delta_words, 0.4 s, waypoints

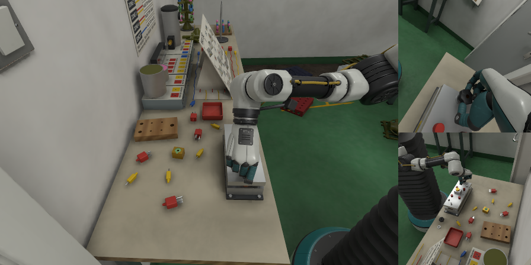R 107 464 351, 0 100 1, -14 1 -99, 15, tips 18 26 106, 17 68 108, 7 44 64, -10 40 58, -22 40 52. Base. Camera 550, -3 67 74, 100 4 0

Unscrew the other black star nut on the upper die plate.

R up 1 near 2 tipnear 1 ccw 19 open 2t500498500i500502500m500500501r500500501l500500500 B500500500
